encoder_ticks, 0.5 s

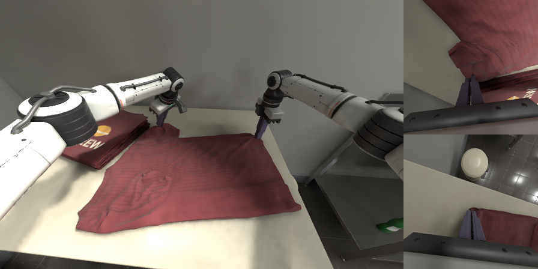R joints 87 26 -87 47 86 -89 -74, 626 -269 31, 1 0 -100, -100 -9 -1, 3. L joints 91 7 -98 43 69 -88 96, 678 203 65, 24 40 -88, -86 51 0, 4. Torso joints 306. Base. Head 0 42. Camera 154 0 461, 74 0 -67, 0 -100 0
3035,2341,1059,2584,3030,1036,1208,3,3086,2125,935,2535,2829,1044,3144,4,306,0,0,2048,2048,2527

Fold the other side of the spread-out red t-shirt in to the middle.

3049,2382,1068,2661,3033,1011,1245,0,3128,2189,1001,2632,2891,942,3228,6,306,0,0,2048,2048,2526
